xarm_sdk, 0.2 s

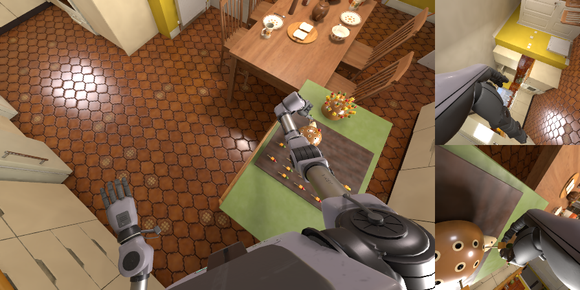R 407 -668 93, -69 -62 -37, 69 -42 -59, 1, tips 15 35 124, 21 58 125, 5 45 62, -12 43 55, -28 40 51. L 331 315 261, 68 42 -61, -73 29 -62, 96, tips 15 12 123, 26 -105 124, 5 -106 125, -16 -106 122, -40 -102 103. Base. Camera 209 -18 840, 29 -11 -95, -35 -94 0
right.set_servo_cartesian([407.2, -668.2, 93.3, -122.3, 45.8, 107.3])
right.set_gripper_position(9)
right.move_thumb(14.6, 35.2, 123.8)
right.move_index(21.4, 57.8, 125.0)
right.move_middle(5.0, 44.8, 62.4)
right.move_ring(-11.8, 42.8, 55.4)
right.move_little(-27.7, 40.1, 50.6)
left.set_servo_cartesian([330.8, 314.8, 260.6, -134.3, 29.9, -84.3])
left.set_gripper_position(850)
left.move_thumb(15.0, 12.0, 123.1)
left.move_index(25.9, -105.4, 124.4)
left.move_middle(5.0, -106.2, 125.3)
left.move_ring(-16.1, -106.3, 121.7)
left.move_little(-39.7, -102.0, 103.2)
base.move(0.0, 0.0, 0.0)

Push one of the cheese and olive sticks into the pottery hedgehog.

right.set_servo_cartesian([407.4, -668.6, 93.1, -122.1, 46.0, 107.8])
right.set_gripper_position(0)
right.move_thumb(19.5, 56.7, 115.5)
right.move_index(19.4, 36.8, 115.0)
right.move_ring(-11.6, 42.0, 55.9)
right.move_little(-27.3, 39.4, 51.2)
left.set_servo_cartesian([330.8, 314.8, 260.6, -134.3, 29.9, -84.4])
base.move(-0.1, -0.1, 0.0)
